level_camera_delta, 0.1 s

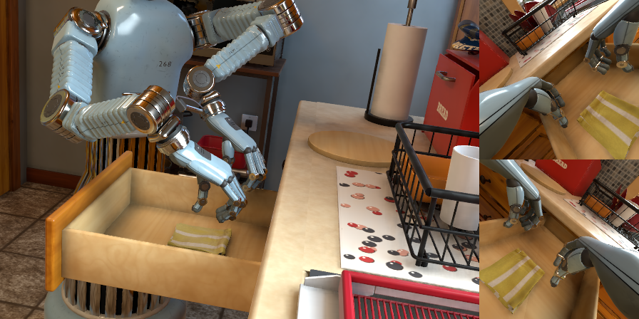R -9 461 1032, -18 98 9, 98 16 11, 31, tips 16 66 127, 25 114 127, 7 113 127, -11 114 122, -27 116 106. L 35 463 1194, -20 98 -4, -90 -17 40, 32, tips 17 -65 127, 25 -114 128, 7 -114 127, -11 -114 122, -28 -116 107. Camera 1302, 4 32 95, 99 -11 0

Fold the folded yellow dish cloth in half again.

R464464487501500500499t500499500i500500500m500500500r500500500l500500500 L485464533501500500499t500500500i500500500m500500500r500500500l500500500
